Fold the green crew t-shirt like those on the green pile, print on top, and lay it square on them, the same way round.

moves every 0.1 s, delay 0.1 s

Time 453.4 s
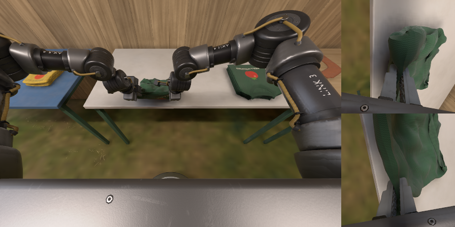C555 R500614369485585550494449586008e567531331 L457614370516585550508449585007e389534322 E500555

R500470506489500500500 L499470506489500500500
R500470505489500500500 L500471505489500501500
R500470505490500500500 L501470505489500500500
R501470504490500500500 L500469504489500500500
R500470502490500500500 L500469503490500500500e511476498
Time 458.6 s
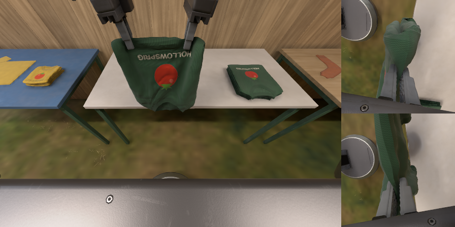C555 R514543347484599502494497600008e574478301 L469543347515599502508497600007e414477298 E500555

R511492477e517489484 L511492477e499493491
R511492478e516490485 L511492478e499495493
R511492479499500500500e517494487 L511492478498500500500e499495493
R511493478e517495489 L511493478
R511493478498500500500 L511493478
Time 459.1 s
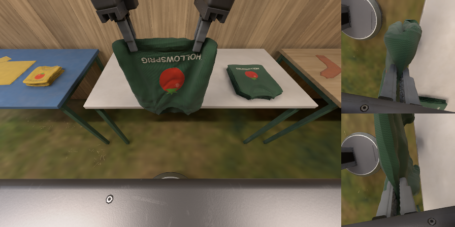C555 R519540336484599501494498600008e583474294 L475540336515599500508499600007e414474294 E500555

R509494482 L509494482
R506495487 L506495487
R503497493 L502497493499500499500
hold
L500500500
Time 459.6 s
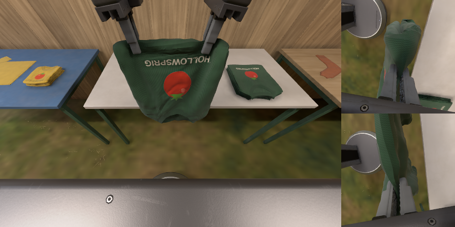C555 R523538329484599500494499600008e587474291 L478537329516599499508499600007e413473293 E500555

hold
hold
hold
hold
B501500498
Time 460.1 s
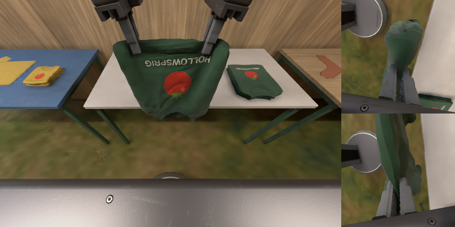C555 R523538329484599499494500600008e587474291 L478537329516599499508500600007e413473293 E500555

B502500492
B504500484
B506500475
B508500468
L502500501500501501500 B510500460
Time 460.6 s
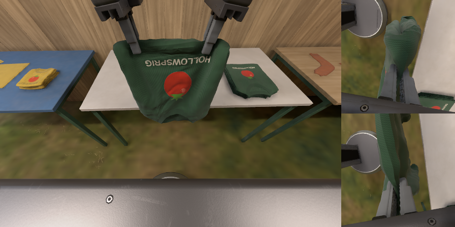C555 R523538329484599499494500600008e588474291 L478537329516599499508500600007e414474295 E500555

R501500500 B511499453
B513499447
B515499441
B517499436
B517499431
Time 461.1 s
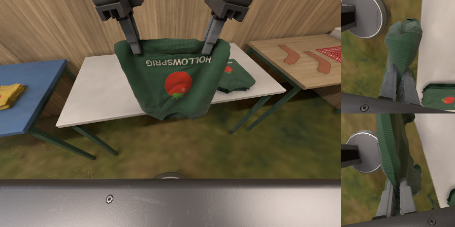C555 R523538329484599499494500600008e587474291 L478538330515599499509500600007e414473293 E500555

R501499500500501500500 L501500500 B518499425
R502499499 B520498420
B521498417
B521498416
B521498414
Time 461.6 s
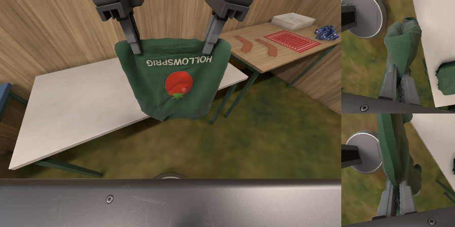C555 R523538329484599500495500600008e589474289 L479538330515599499509500600007e416473297 E500555

B522498412
B523498411
B522498413
B522498412
B522498413
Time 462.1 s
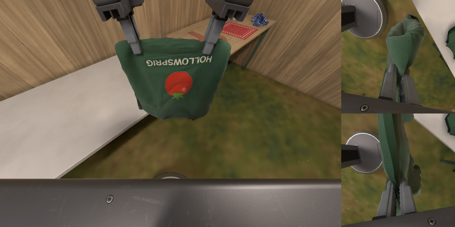C555 R523538329484599499495500600008e590474289 L479538330515599499509500600007e416473297 E500555

B521498417
B520498420
B519498424
B518498427
B517498432
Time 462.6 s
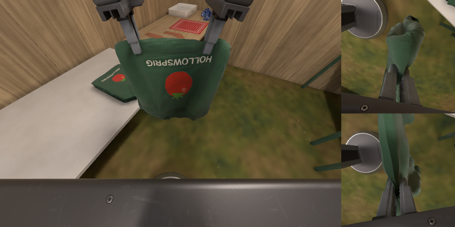C555 R523538329484599499495500600008e589474290 L479538330515599499509500600007e416473296 E500555

B516498437
B514499444
B512499451
B510499457
R498499499 L498499498 B509499462
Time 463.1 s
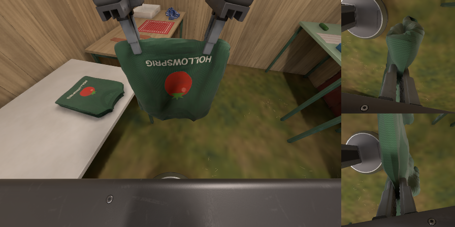C555 R523538329484599499494500600008e588474290 L479538330515599499509500600007e415473295 E500555

B507499470
B505499479
B503499486
R498499499 L498499499 B502499493
B506499497
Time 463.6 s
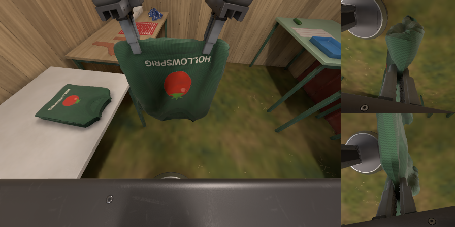C555 R523538329484599499495500600008e587474291 L478538329515599499509500600007e414473293 E500555

B514499500
B525499502
B535499505
B545500507
B553500507
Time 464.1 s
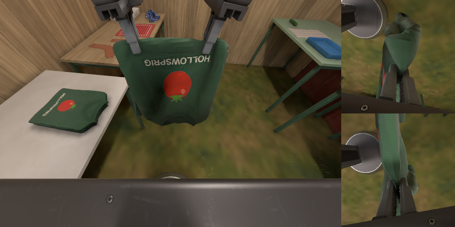C555 R522537329484599500495499600008e586474294 L478537330515599499509499600007e413473296 E500555

B561500507
B565501506
B569501506
B572501505
B573501503
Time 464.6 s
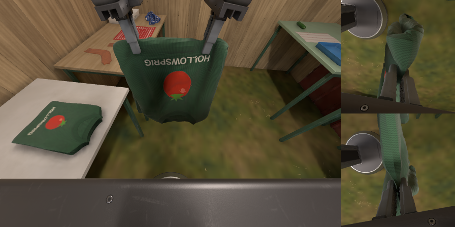C555 R522537329484599500495500600008e587474295 L478537330515599499509499600007e413473297 E500555

B571501504
R500500499 L500500499 B569501502
B564501502
B558501501
B551501501
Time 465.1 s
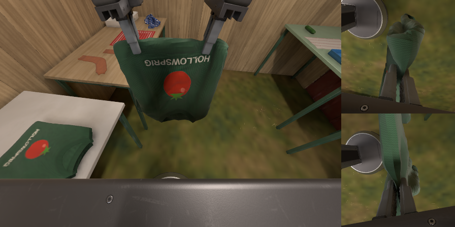C555 R522538329484599499494500600008e587474294 L478538329515599499509500600007e413473295 E500555

B542501500
B533501499
B523501498
B512501498
B504501500
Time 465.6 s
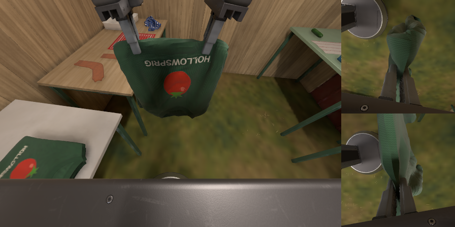C555 R522538329484599499494500600008e587474291 L478538329515599499509500600007e414473292 E500555

B502501506
B504501514
B506501523
R498501503500499500500 L498501503 B508501531
L498501502 B510501539
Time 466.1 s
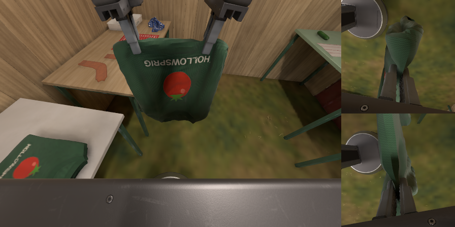C555 R522538329484599500494499600008e586474293 L478537329515599499509499600007e412473293 E500555

B511502545
R499499499 L499499499500499500500 B513502552
L499499499 B515502557
B517502563
B517502567
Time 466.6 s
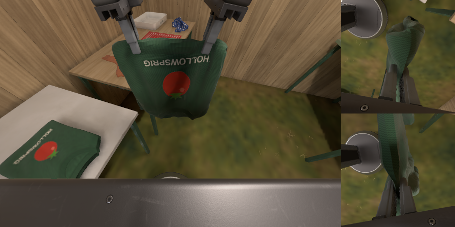C555 R522537329484599500494499600008e585474295 L478537330515599499508500600007e411473292 E500555

L499500500 B518502572
B519502576
L498499498 B521503580
B522503584
R498500501 B522503584
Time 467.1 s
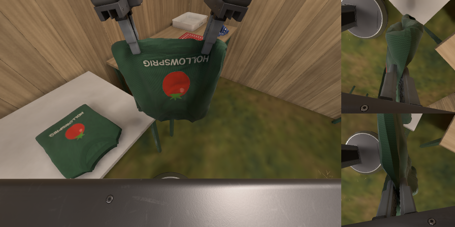C555 R522538329484599500494499600008e584474296 L478537329515599499508500600007e410473292 E500555

B521503584
B522503586
B522503585
B521503583
B520503582
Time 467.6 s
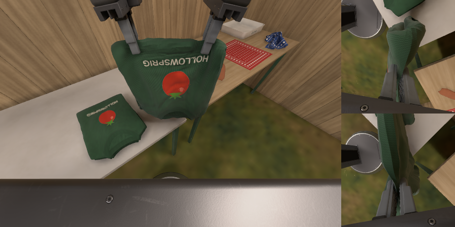C555 R522538329484599500494499600008e584474295 L478538329515599499508500600007e411473291 E500555

B520503581
B520503577
B519503572
B518503568
B516502561
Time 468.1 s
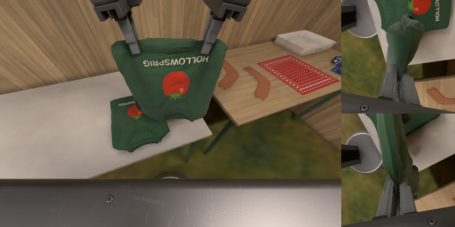C555 R522538329484599500494499600008e585474294 L478538329515599499508500600007e411473292 E500555

B515502557
R501499499 L501499499 B513502551
B511502547
R501499499 B509502540
B508502534
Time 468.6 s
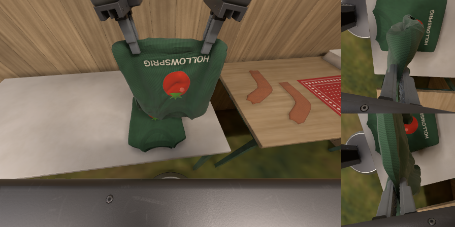C555 R522538329484599500494499600008e587474291 L478538329515599499508500600007e413473293 E500555

B506502528
R501500499 B504502520
L501500500 B502502512
R502500499 L502500499
hold
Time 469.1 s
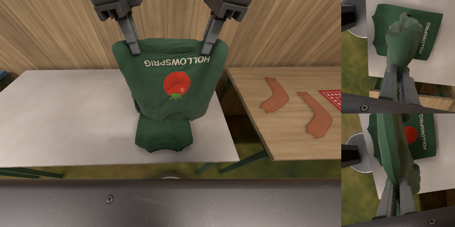C555 R522538329484599500494499600008e587474291 L478538329515599499508500600007e413473293 E500555

hold
hold
hold
hold
L500499500
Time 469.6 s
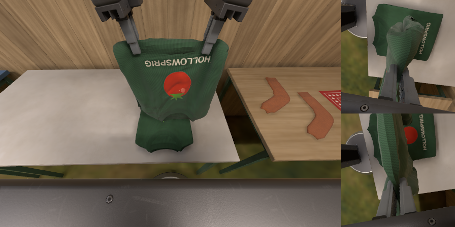C555 R522538329484599500494499600008e587474291 L478538329515599499508500600007e413473293 E500555

hold
hold
hold
B500500500
hold
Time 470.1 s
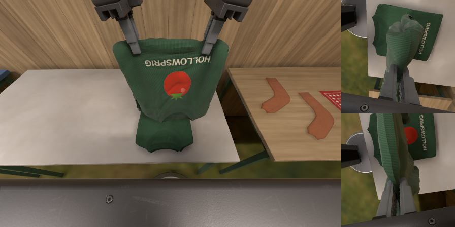C555 R522538329484599500494499600008e587474291 L478538329515599499508500600007e413473293 E500555

hold
hold
hold
hold
hold
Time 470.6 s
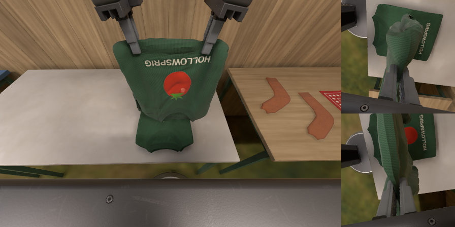C555 R522538329484599500494499600008e587474291 L478538329515599499508500600007e413473293 E500555

hold
hold
hold
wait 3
R498500496 L498500496
R495500491 L495500491
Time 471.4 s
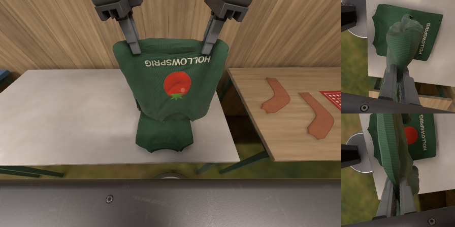C555 R522538328484599500494499600008e587474291 L478538329515599499508500600007e413473293 E500555

R491501485499500500500 L491501484499500500500
R489502481 L489501480
R488504479498499500500 L488502478499500500500
R489504479 L488503479499500500500
R490505479 L490505479498499500500
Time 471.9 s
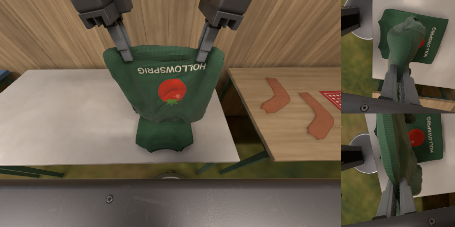C555 R517539320484599498493501600008e587474292 L473539320515599498508501600007e405475291 E500555

R491507478498500500500 L491506479
R491508478 L492507478498500500500
R493508478498499500500 L492507478
R494509479 L494508478498500500500e486504495
R496510479498500500500 L496508478498499500500
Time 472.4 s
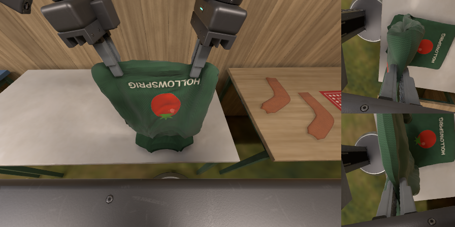C555 R513543309484599496493503600008e587476294 L469542309516599495508503600007e396477289 E500555

R498511479498500500500e504503503 L499510478498499500500
R501512479497500500500e505504503 L500511479498500500500
R501514480 L500513480497500500500
R500516481497500500500 L500515481
R500516483497500500500 L500517483497500500500
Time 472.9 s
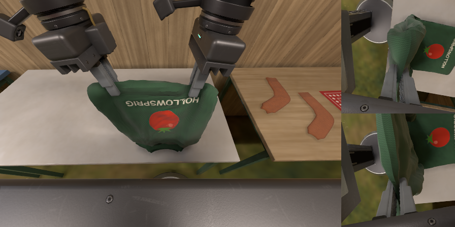C555 R512550299484598492493507600008e589479297 L468548299516598492507507600007e392480290 E500555

R500516484497499500500 L500517484
R500514487 L500514487498500500500
R500511490498500500500 L500510491
R501506494499500500500 L500506495499500499500
L500502498
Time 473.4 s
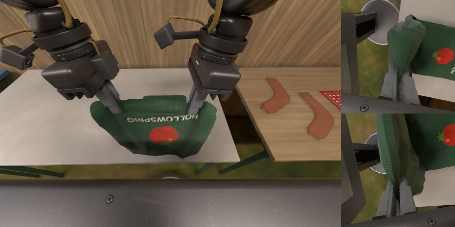C555 R512556293484598489493510599008e589482300 L468555293516598490507509599007e391483293 E500555

L500500500499500500500
hold
hold
R500500500
hold
hold
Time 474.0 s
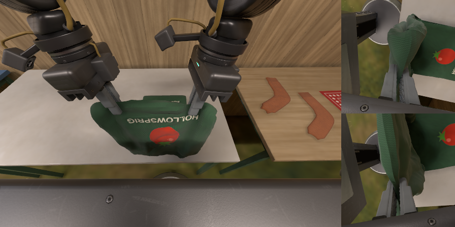C555 R512556293484598489493510599008e589482300 L468555293516598489507510599007e391483293 E500555

hold
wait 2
R500499500 L500499500
R500497502 L500497502
R500494504 L500494504
R500491508 L500492508
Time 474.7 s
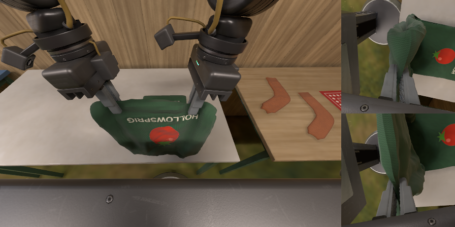C555 R512555294484598489493510599008e589482300 L468554294516598489507510599007e391483293 E500555

R500491511 L500491511
R500496514499500500500 L500495514
R500501515498500500500 L500501515499500500500
R500506515 L500506515498500500500
R500508513498500500500 L500508515498500500500e504503507
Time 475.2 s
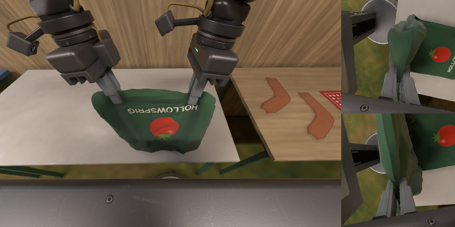C555 R512554301484598487493512599008e589482301 L468553301516598487507512599007e392484294 E500555

R500509512 L500509514498500500500e504503507
R500509512498500500500 L500509513
R500510512498500500500 L500510512498500500500
R500511512498500500500 L500511513498500500500
R500511512498500500500e497505505 L500512513498500500500
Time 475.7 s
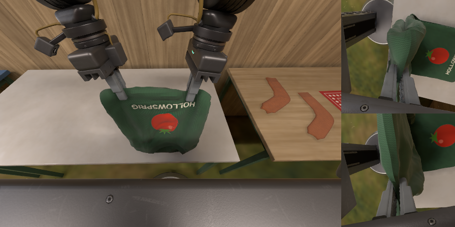C555 R512559307484597484493515599008e588486305 L468558307516597484508515599007e394486299 E500555

R500511511498500500500 L500512512498500500500
R500511510498500500500 L500512510498500500500
R500512510 L500512510498500500500
R500512510498500500500 L500513510
R500512509 L499513510498500500500
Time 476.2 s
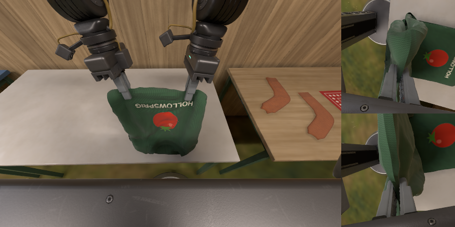C555 R512565312484597481493519598008e586490309 L468564313516597480508519598007e396490304 E500555

R500510507498500500500 L500511507
R500508505 L500507505499499500500
L500504502
hold
hold
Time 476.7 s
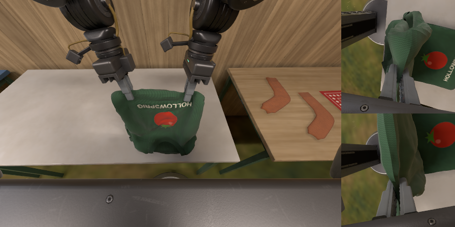C555 R512569314484596479493520598008e586492311 L468568315516596479507520598007e397492306 E500555

hold
hold
hold
hold
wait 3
R500501503 L500501503
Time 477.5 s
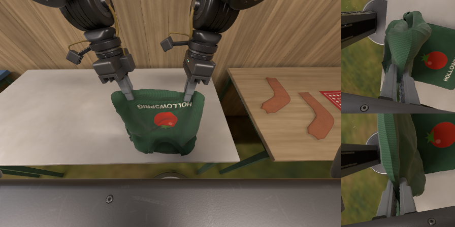C555 R512569314484596479493520598008e586492311 L468568315516596479507520598007e397492306 E500555

R500502507499500500500 L500502507499500500500
R500505511498500500500 L500504511
R500506514 L500506514498500500500
R500508515498500500500 L500508515
R500507515498500500500 L500508515498500500500
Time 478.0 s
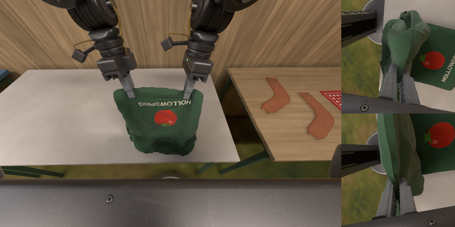C555 R512571320484596477493522597008e584494313 L468570321516596477507522597007e399494308 E500555

R499508515 L500508515498500500500e509502506
R500508514498500500500 L500508515
R500509514 L500508514499500500500
R500509514498500500500 L500509514498500500500
R500510514 L500510514
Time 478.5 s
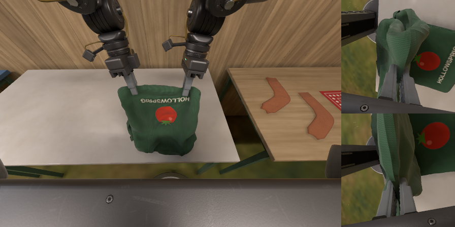C555 R512575327484595474493526596008e581497316 L468574328516595474508525596007e403496312 E500555

R500510514 L500510514499500500500
R500511513499500500500 L500510513499500500500
R500511512 L500511512
R500512512499500500500 L500512512499500500500
R500511512499500500500 L500512512499500500500
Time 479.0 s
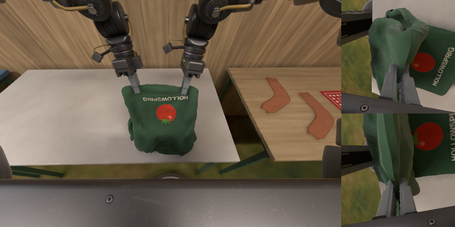C555 R512581334484595472493527596008e578501319 L468580335516595472508527596007e407500316 E500555

R500509510e492503503 L499510509
R500507506499500500500 L500507506
R500504502 L500503503500500500500
R500501500
hold
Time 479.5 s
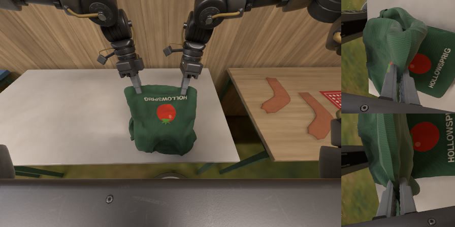C555 R512584337484594471493529596008e576503320 L468583338516594471508528596007e408502318 E500555

hold
hold
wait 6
R500501503 L500501503
R500503506499500500500 L500503506499500500500
R500505511 L500505511
